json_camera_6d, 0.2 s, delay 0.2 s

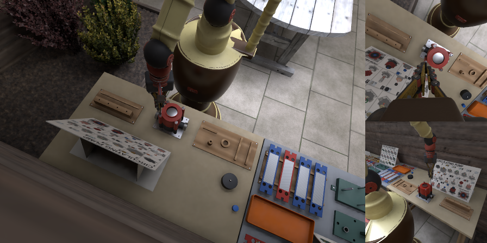R -90 -72 827, -8 43 90, 99 -9 13, 4. Base. Camera 1756, 8 -42 -91
{"arm": {"position": [-0.090, -0.072, 0.827], "rotation": [-0.134, -0.900, 0.414, 0.987, -0.087, 0.132], "gripper": 0.004}, "base": [0.000, 0.000, 0.000]}

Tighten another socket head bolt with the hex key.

{"arm": {"position": [-0.094, -0.069, 0.827], "rotation": [-0.868, -0.474, 0.147, 0.490, -0.774, 0.401], "gripper": 0.000}, "base": [0.000, 0.000, 0.000]}
